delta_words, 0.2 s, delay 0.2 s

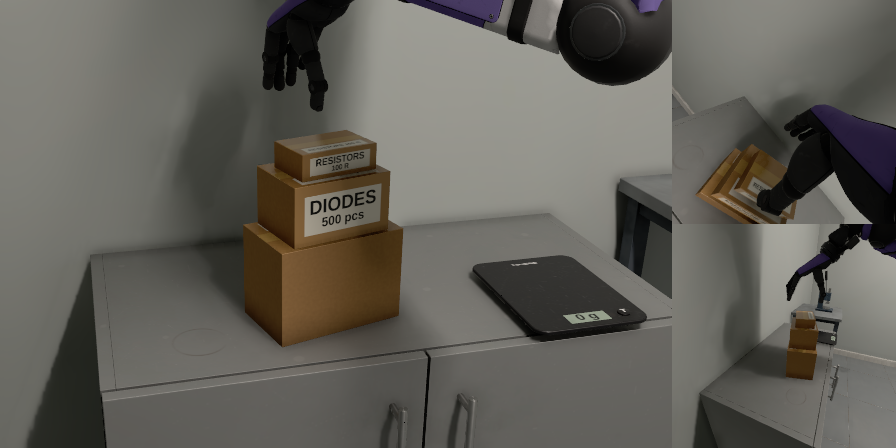R -48 246 1054, 0 100 0, -53 0 85, 93, tips 14 -7 122, 21 101 120, 4 102 123, -13 102 119, -28 99 100. Camera 559, 1 37 93, 100 -2 0

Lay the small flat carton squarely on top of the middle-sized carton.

R left 50 up 17 near 18 tipaway 0t500500500i500501500m500499500r500500500l500500500
